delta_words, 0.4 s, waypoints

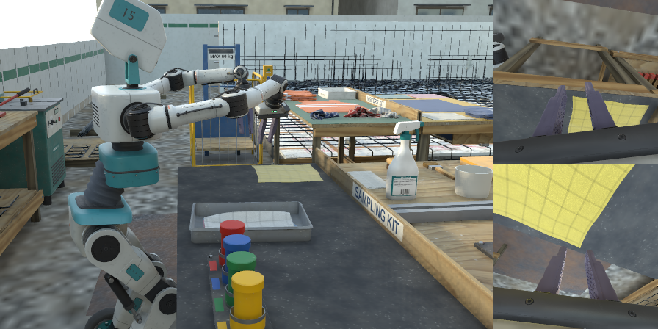R 76 427 2116, -16 91 37, -92 0 -39, 32. L 0 426 2300, 9 97 -20, 92 -1 39, 32. Base. Camera 558, 0 24 97, 100 0 0

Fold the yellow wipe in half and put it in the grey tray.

R right 0 L right 0 B506500470
